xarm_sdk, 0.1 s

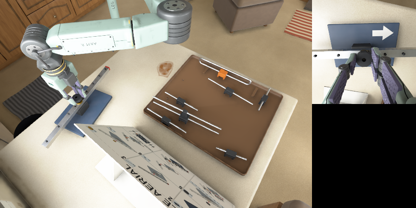R 570 -351 100, 0 0 -100, -74 67 0, 31. Base. Camera 1043 -150 671, -53 10 -84, 26 97 -4
arm.set_servo_cartesian([570.4, -351.4, 99.6, 179.9, -0.1, -132.2])
arm.set_gripper_position(216)
base.move(0.0, 0.0, 0.0)

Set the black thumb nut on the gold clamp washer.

arm.set_servo_cartesian([570.8, -350.5, 97.7, 180.2, 0.3, -160.7])
arm.set_gripper_position(151)
base.move(-0.1, 0.1, 0.0)
